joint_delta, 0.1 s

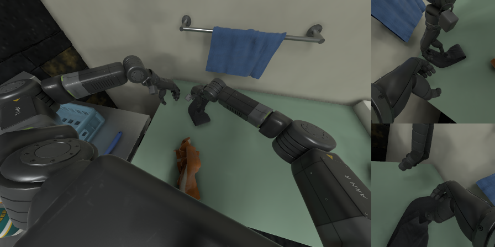R joints 73 -5 -86 64 49 -47 31, 536 201 67, 8 9 -99, 69 71 12, 44, tips 15 18 125, 21 76 125, 4 76 125, -13 77 122, -27 79 110. L joints 56 76 -58 117 76 -53 7, 432 298 132, 0 0 -100, -84 54 0, 46, tips 15 -16 124, 21 -77 125, 4 -77 125, -13 -78 121, -28 -80 109. Torso joints 300. Base. Head 26 54. Camera 75 35 578, 49 25 -83, 43 -90 -1

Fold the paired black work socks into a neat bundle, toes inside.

R492541497574476479534499t500500500i500500500m500500500r500500500l500500500 L500500500500499500501501t500500500i500501500m500500500r500501500l500500500 B500500500
